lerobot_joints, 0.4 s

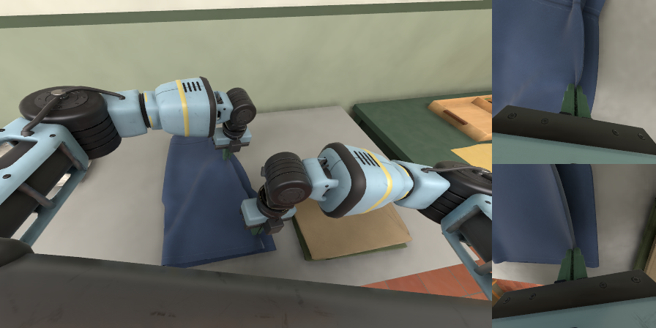R joints 100 23 -85 122 80 -85 76, 329 -10 36, -14 19 -97, 35 -91 -23, 2. L joints 118 15 -101 77 84 -91 89, 569 107 37, 2 25 -97, 44 -87 -22, 2. Torso joints 382. Base. Head 5 52. Camera 198 7 477, 61 5 -79, 9 -100 0
{"right_j1.pos": 99.6, "right_j2.pos": 23.4, "right_j3.pos": -85.4, "right_j4.pos": 122.4, "right_j5.pos": 80.0, "right_j6.pos": -84.7, "right_j7.pos": 76.0, "right_grip.pos": 2, "left_j1.pos": 117.5, "left_j2.pos": 14.6, "left_j3.pos": -101.3, "left_j4.pos": 76.8, "left_j5.pos": 83.6, "left_j6.pos": -90.6, "left_j7.pos": 88.9, "left_grip.pos": 2, "t1.pos": 382.1, "forward.pos": 0.0, "left.pos": 0.0, "turn_left.pos": 0.0, "pan.pos": 5.0, "tilt.pos": 52.0}

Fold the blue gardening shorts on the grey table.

{"right_j1.pos": 94.3, "right_j2.pos": 33.6, "right_j3.pos": -81.5, "right_j4.pos": 125.2, "right_j5.pos": 81.9, "right_j6.pos": -76.2, "right_j7.pos": 67.9, "right_grip.pos": 0, "left_j1.pos": 116.4, "left_j2.pos": 3.4, "left_j3.pos": -103.9, "left_j4.pos": 61.2, "left_j5.pos": 85.1, "left_j6.pos": -98.9, "left_j7.pos": 84.5, "left_grip.pos": 0, "t1.pos": 382.1, "forward.pos": -0.1, "left.pos": 0.0, "turn_left.pos": 0.0, "pan.pos": 4.9, "tilt.pos": 52.0}
